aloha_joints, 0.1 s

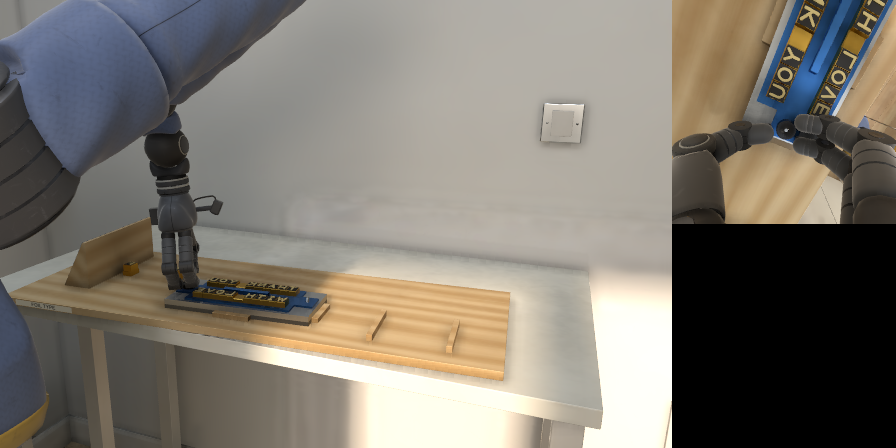R joints 120 12 -122 121 -61 14 -18, 602 -2 45, 2 -11 -99, -86 -50 4, 23, tips 0 -24 159, 15 21 160, -15 22 161. Torso joints 629. Base. Camera -232 -723 447, 87 42 -26, 44 -90 1
[2.095, 0.213, -2.137, 2.105, -1.059, 0.236, -0.311, 0.15, 0.000, -0.024, 0.159, 0.015, 0.021, 0.160, -0.015, 0.022, 0.161, 0.629, 0.000, 0.000, 0.000]

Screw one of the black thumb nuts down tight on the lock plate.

[2.095, 0.211, -2.135, 2.109, -1.060, 0.231, -0.298, 0.09, 0.000, -0.019, 0.159, 0.015, 0.017, 0.160, -0.015, 0.017, 0.160, 0.629, 0.000, 0.000, 0.000]
